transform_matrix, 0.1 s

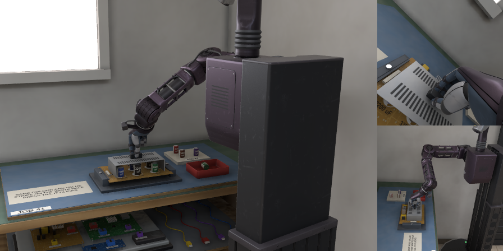R 503 76 105, 3 -2 -100, 99 -17 3, 7, tips 13 29 104, 20 49 105, 5 49 105, -8 32 50, -18 33 44. Base. Camera -791 756 566, 80 -55 -24, -57 -82 1
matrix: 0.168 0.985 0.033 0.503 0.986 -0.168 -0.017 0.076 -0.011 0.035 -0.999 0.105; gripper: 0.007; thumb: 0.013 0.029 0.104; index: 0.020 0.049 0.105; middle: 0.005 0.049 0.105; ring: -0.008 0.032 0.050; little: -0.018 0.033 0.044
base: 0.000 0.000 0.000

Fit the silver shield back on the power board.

matrix: 0.169 0.985 0.033 0.503 0.986 -0.168 -0.017 0.076 -0.011 0.035 -0.999 0.101; gripper: 0.000; thumb: 0.021 0.072 0.073; index: 0.015 0.025 0.092; middle: 0.003 0.026 0.090; little: -0.017 0.033 0.044
